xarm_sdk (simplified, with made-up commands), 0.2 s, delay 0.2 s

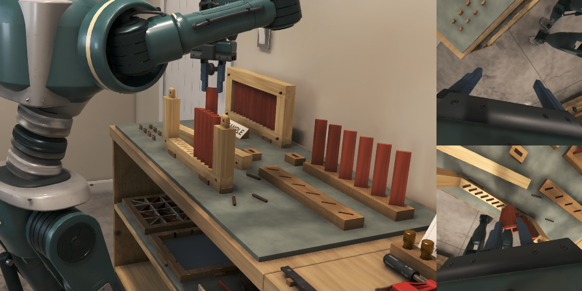R 429 -91 241, 0 0 -100, 37 -93 0, 31. L 330 363 272, 0 0 -100, -96 -27 0, 110. Base. Camera -611 -1037 484, 72 64 -27, 67 -74 4
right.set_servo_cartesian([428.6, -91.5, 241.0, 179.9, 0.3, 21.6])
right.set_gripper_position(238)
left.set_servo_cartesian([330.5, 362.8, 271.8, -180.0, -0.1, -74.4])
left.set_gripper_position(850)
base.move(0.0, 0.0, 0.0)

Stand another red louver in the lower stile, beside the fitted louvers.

right.set_servo_cartesian([411.5, -56.5, 212.5, 179.9, 0.3, 22.1])
right.set_gripper_position(3)
left.set_servo_cartesian([330.4, 362.6, 271.8, -180.0, -0.1, -74.3])
